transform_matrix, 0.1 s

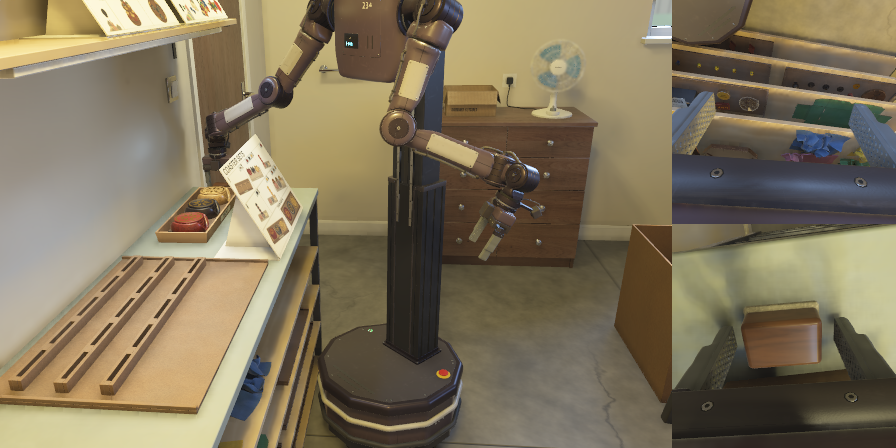R 270 -646 21, 0 0 -100, -68 73 0, 79. L 86 411 70, 35 -29 -89, 64 77 0, 110. Base. Camera 1257 1259 696, -59 -72 -37, -77 64 -2
right matrix: -0.732 -0.682 -0.002 0.270 -0.682 0.732 0.004 -0.646 -0.001 0.004 -1.000 0.021; gripper: 0.079
left matrix: -0.684 0.641 0.349 0.086 0.570 0.768 -0.293 0.411 -0.456 -0.001 -0.890 0.070; gripper: 0.110
base: 0.000 0.000 0.000

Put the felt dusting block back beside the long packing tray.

right matrix: -0.732 -0.682 -0.002 0.270 -0.682 0.732 0.004 -0.645 -0.001 0.004 -1.000 0.025
left matrix: -0.683 0.641 0.350 0.086 0.570 0.768 -0.293 0.411 -0.457 -0.001 -0.890 0.070
